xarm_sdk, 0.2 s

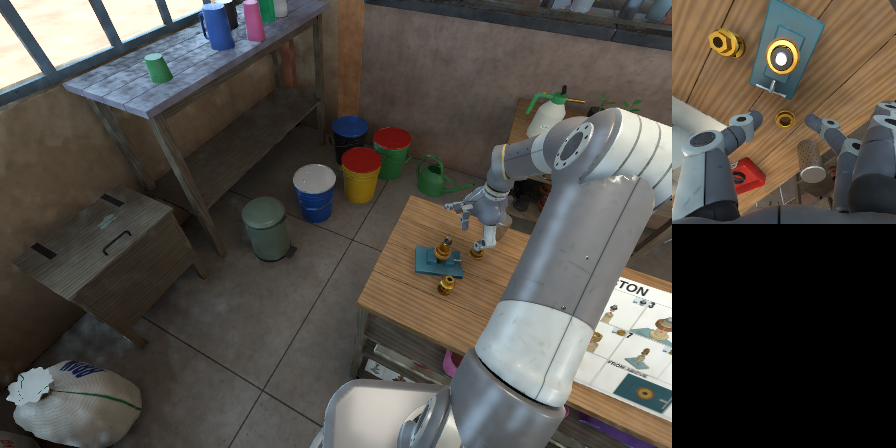R 631 -209 971, -1 0 -100, 97 23 0, 57, tips 0 -41 176, 30 120 161, 0 39 178, -30 125 157. Base. Head 4 50. Camera 17 162 1723, 64 4 -77, 7 -100 0
arm.set_servo_cartesian([630.9, -208.7, 971.0, -179.7, -0.3, 103.4])
arm.set_gripper_position(319)
arm.move_thumb(0.0, -41.4, 175.5)
arm.move_index(30.3, 119.8, 161.3)
arm.move_middle(0.0, 39.1, 177.8)
arm.move_ring(-30.3, 124.9, 156.8)
base.move(0.0, 0.0, 0.0)
head.move(4.0, 50.1)

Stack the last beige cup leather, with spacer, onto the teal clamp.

arm.set_servo_cartesian([640.1, -237.6, 936.8, -180.1, 0.0, 112.4])
arm.set_gripper_position(323)
arm.move_thumb(0.0, -40.9, 175.6)
arm.move_index(30.3, 123.5, 157.7)
arm.move_middle(0.0, 39.5, 177.8)
arm.move_ring(-30.3, 124.8, 157.2)
